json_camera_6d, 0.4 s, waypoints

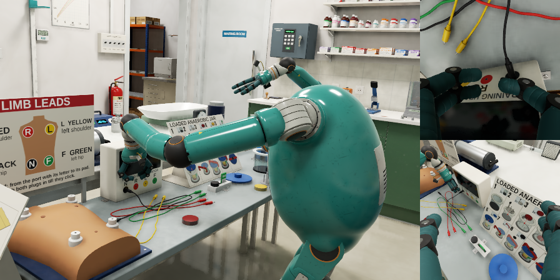R 128 -212 1664, -88 47 -4, -16 -22 96, 126, tips 0 -75 146, 12 74 147, -12 74 147. L -275 145 1448, -2 86 51, -87 24 -43, 19, tips 0 19 129, 12 -17 130, -12 -18 130. Base. Camera 558, 6 -98 -21
{"right": {"position": [0.128, -0.212, 1.664], "rotation": [-0.444, -0.855, -0.268, -0.162, -0.218, 0.962], "gripper": 0.126, "thumb": [0.000, -0.075, 0.146], "index": [0.012, 0.074, 0.147], "middle": [-0.012, 0.074, 0.147]}, "left": {"position": [-0.275, 0.145, 1.448], "rotation": [0.496, 0.454, -0.741, -0.868, 0.243, -0.432], "gripper": 0.019, "thumb": [0.000, 0.019, 0.129], "index": [0.012, -0.017, 0.130], "middle": [-0.012, -0.018, 0.130]}, "base": [0.000, 0.000, 0.000]}

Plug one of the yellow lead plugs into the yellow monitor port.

{"right": {"position": [0.128, -0.212, 1.664], "rotation": [-0.444, -0.855, -0.269, -0.162, -0.218, 0.962], "gripper": 0.126, "thumb": [0.000, -0.075, 0.146], "index": [0.012, 0.074, 0.147], "middle": [-0.012, 0.074, 0.147]}, "left": {"position": [-0.227, 0.168, 1.482], "rotation": [0.030, 0.444, -0.896, -0.999, 0.046, -0.010], "gripper": 0.019, "thumb": [0.000, 0.019, 0.130], "index": [0.012, -0.018, 0.130], "middle": [-0.012, -0.018, 0.130]}, "base": [0.000, 0.000, 0.000]}
